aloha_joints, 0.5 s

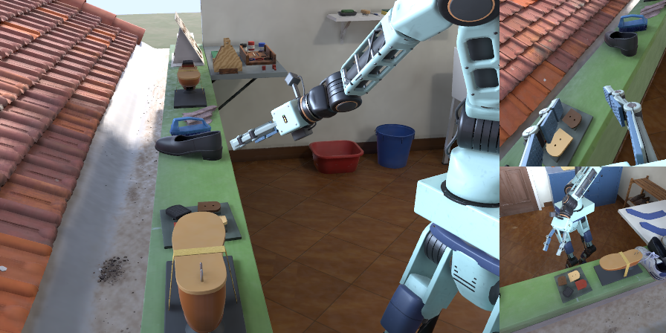R joints -31 39 -82 142 -23 -27 -114, 363 -395 190, 39 -75 -53, -91 -42 -8, 75. Torso joints 387. Base. Camera 896 632 609, -42 -82 -39, -88 47 -2
[-0.542, 0.682, -1.433, 2.482, -0.400, -0.477, -1.995, 0.54, 0.387, 0.000, 0.000, 0.000]

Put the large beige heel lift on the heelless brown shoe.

[-0.145, 0.662, -1.158, 2.400, -0.722, -0.844, -2.053, 0.54, 0.388, 0.000, 0.000, 0.000]
